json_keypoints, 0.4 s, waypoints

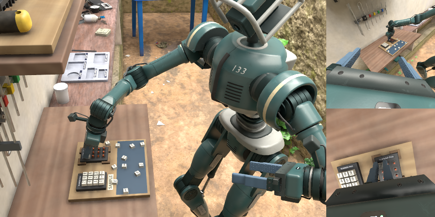R 593 -143 56, 32 -14 -94, -40 -92 0, 14. L 353 389 357, 52 -80 -30, -82 -37 -44, 110. Base. Camera 766 733 900, -39 -70 -60, -88 47 3
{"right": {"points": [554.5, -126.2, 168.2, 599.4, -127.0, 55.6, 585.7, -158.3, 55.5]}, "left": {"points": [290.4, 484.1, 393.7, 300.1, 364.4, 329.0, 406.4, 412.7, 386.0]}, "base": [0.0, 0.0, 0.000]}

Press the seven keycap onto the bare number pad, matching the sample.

{"right": {"points": [555.0, -126.4, 154.4, 598.3, -129.5, 41.6, 586.8, -155.8, 41.6]}, "left": {"points": [291.8, 483.8, 393.0, 301.4, 364.1, 328.2, 407.9, 412.5, 385.1]}, "base": [0.0, -0.1, 0.000]}
